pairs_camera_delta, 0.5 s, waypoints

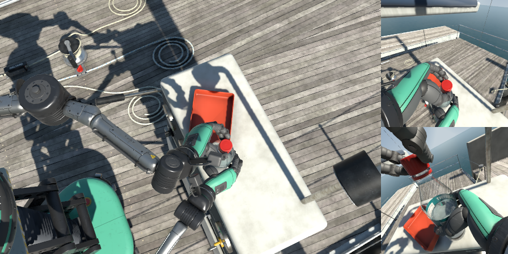R 87 81 981, -7 -64 77, 100 -7 4, 61, tips 15 5 124, 21 79 125, 4 82 125, -13 84 122, -28 78 109. L 86 47 835, 63 27 73, 1 93 -36, 33, tips 13 -23 124, 24 -72 126, 6 -72 125, -9 -42 57, -22 -41 51. Camera 1065, 0 -35 -94

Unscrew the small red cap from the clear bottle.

R: position x=-3 y=+1 z=+0 rotation rx=+0.1 ry=-2.6 rz=-7.2 grip=-15 thumb thumb_x=+1 thumb_y=+29 thumb_z=-3 index index_x=+0 index_y=-16 index_z=-3 middle middle_x=-1 middle_y=-11 middle_z=-2 ring ring_x=+1 ring_y=-4 ring_z=-1 little little_x=+2 little_y=-3 little_z=+0 | L: position x=+0 y=-4 z=+1 rotation rx=-0.1 ry=+15.1 rz=+40.3 grip=+12 thumb thumb_x=+2 thumb_y=+6 thumb_z=+1 index index_x=+0 index_y=-5 index_z=+0 middle middle_x=+0 middle_y=-5 middle_z=+1 ring ring_x=-1 ring_y=+2 ring_z=+9 little little_x=+1 little_y=+1 little_z=+5
